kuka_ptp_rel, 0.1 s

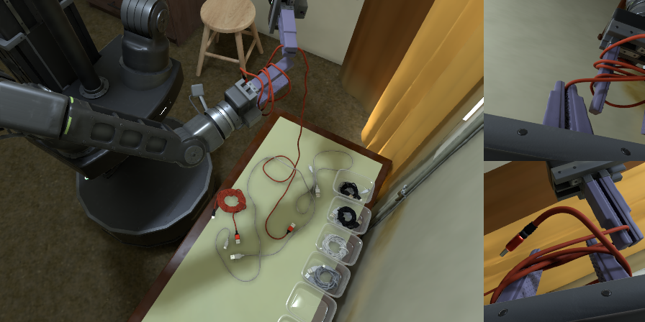R joints 5 25 21 118 107 54 -53, 530 122 508, 34 93 14, 12 -19 98, 59. L joints 98 31 106 116 47 36 -4, 537 114 586, 54 -84 -4, -11 -3 -99, 3. Torso joints 370. Camera 719 -361 1045, -25 41 -87, 86 52 0

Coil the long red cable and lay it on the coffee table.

R: PTP_REL {A1 0.23, A2 0.63, A3 -0.19, A4 -1.44, A5 -3.14, A6 0.83, A7 2.64}
R: GRIP(59.5)
L: PTP_REL {A1 -3.70, A2 -3.15, A3 -3.16, A4 -1.15, A5 1.74, A6 -0.11, A7 4.92}
L: GRIP(0.0)
